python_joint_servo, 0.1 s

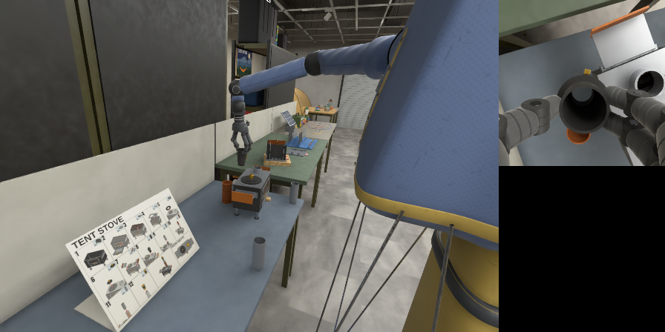R joints 94 52 -115 75 -75 1 -50, 822 -604 316, -4 -14 -99, -96 28 0, 40, tips 0 -31 176, 15 31 178, -15 32 178. Torso joints 900. Base. Camera 182 664 721, 39 -85 -34, -90 -43 5
arm.servo_j([1.642, 0.907, -2.000, 1.314, -1.318, 0.014, -0.869])
arm.gripper.move(0.040)
arm.move_thumb(0.000, -0.031, 0.176)
arm.move_index(0.015, 0.031, 0.178)
arm.move_middle(-0.015, 0.032, 0.178)
torso.move(0.900)
base.move(0.000, 0.000, 0.000)

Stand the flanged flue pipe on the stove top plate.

arm.servo_j([1.732, 0.914, -2.099, 1.358, -1.335, 0.103, -0.572])
arm.gripper.move(0.026)
arm.move_thumb(0.000, -0.005, 0.166)
arm.move_index(0.015, 0.010, 0.172)
arm.move_middle(-0.015, 0.010, 0.172)
torso.move(0.897)
